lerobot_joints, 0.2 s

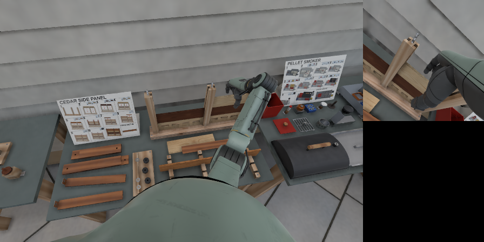R joints 20 38 72 29 -80 -44, 778 -132 1007, 8 3 -100, 89 45 8, 56, tips 19 4 149, 19 105 150, 8 53 90, -13 48 79. Torso joints 725. Base. Head 10 55. Camera 102 13 1695, 57 11 -82, 18 -98 0
{"j1.pos": 20.0, "j2.pos": 38.4, "j3.pos": 71.8, "j4.pos": 29.1, "j5.pos": -79.6, "j6.pos": -44.4, "grip.pos": 49, "thumb_x.pos": 19.5, "thumb_y.pos": 3.8, "thumb_z.pos": 148.7, "index_x.pos": 19.3, "index_y.pos": 105.4, "index_z.pos": 149.5, "middle_x.pos": 7.9, "middle_y.pos": 52.8, "middle_z.pos": 89.8, "ring_x.pos": -13.3, "ring_y.pos": 48.3, "ring_z.pos": 79.5, "t1.pos": 724.6, "forward.pos": 0.0, "left.pos": 0.0, "turn_left.pos": 0.0, "pan.pos": 10.4, "tilt.pos": 54.6}

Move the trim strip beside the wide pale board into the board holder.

{"j1.pos": 21.3, "j2.pos": 31.1, "j3.pos": 81.5, "j4.pos": 30.6, "j5.pos": -81.0, "j6.pos": -43.2, "grip.pos": 39, "thumb_x.pos": 19.5, "thumb_y.pos": 12.3, "thumb_z.pos": 145.7, "index_x.pos": 19.3, "index_y.pos": 96.9, "index_z.pos": 141.5, "middle_x.pos": 7.8, "middle_y.pos": 52.8, "middle_z.pos": 89.7, "ring_x.pos": -13.2, "ring_y.pos": 48.3, "ring_z.pos": 79.4, "t1.pos": 724.6, "forward.pos": -0.2, "left.pos": 0.0, "turn_left.pos": 0.0, "pan.pos": 10.6, "tilt.pos": 54.6}
